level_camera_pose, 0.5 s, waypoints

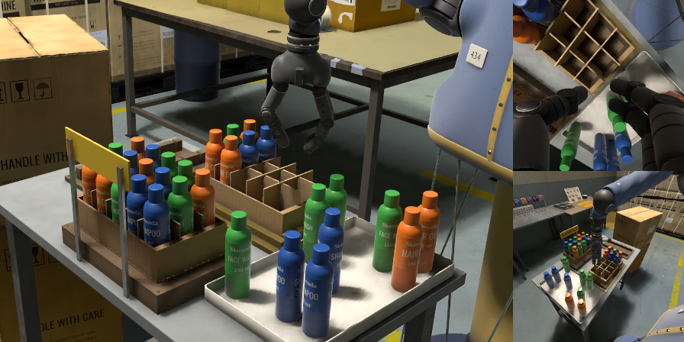R 94 490 1269, 0 100 1, 99 0 -15, 29, tips 0 -27 176, 15 25 178, -15 25 178. Base. Camera 706, 1 40 91, 100 -3 0
R524622567500600501599500485029t500500500i500500500m500500500 B500500500

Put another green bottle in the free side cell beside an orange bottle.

R532626542500600500599500486029
